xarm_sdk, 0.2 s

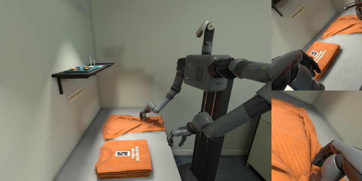R 424 -329 39, 1 1 -100, 27 -96 -1, 25, tips 17 26 124, 25 67 125, 6 69 125, -14 65 121. L 420 252 203, 7 -6 -100, -80 59 -9, 28, tips 17 -24 124, 26 -69 125, 6 -69 125, -15 -69 121. Base. Camera 808 785 722, -26 -92 -29, -96 27 -2
right.set_servo_cartesian([423.8, -328.8, 39.5, -179.7, -1.0, 15.6])
right.set_gripper_position(224)
right.move_thumb(17.0, 26.1, 123.7)
right.move_index(25.3, 67.0, 124.8)
right.move_middle(5.6, 68.7, 124.9)
right.move_ring(-14.1, 64.5, 121.2)
left.set_servo_cartesian([419.8, 251.7, 203.2, -175.0, -0.3, -126.5])
left.set_gripper_position(251)
left.move_thumb(16.7, -24.4, 123.7)
left.move_index(25.5, -68.9, 124.8)
left.move_middle(5.6, -69.4, 124.6)
left.move_ring(-14.6, -69.1, 120.6)
base.move(0.0, 0.0, 0.0)

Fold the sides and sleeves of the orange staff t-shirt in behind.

right.set_servo_cartesian([423.8, -328.9, 39.5, -179.7, -1.0, 15.6])
right.set_gripper_position(234)
right.move_thumb(16.8, 24.9, 123.5)
right.move_index(25.9, 68.0, 124.8)
right.move_middle(5.6, 67.7, 124.9)
right.move_ring(-14.0, 67.9, 121.1)
left.set_gripper_position(250)
left.move_thumb(16.5, -23.6, 123.1)
left.move_index(25.2, -69.0, 124.2)
left.move_middle(5.6, -69.5, 124.6)
left.move_ring(-14.1, -69.2, 120.5)
base.move(-0.2, 0.0, 0.0)
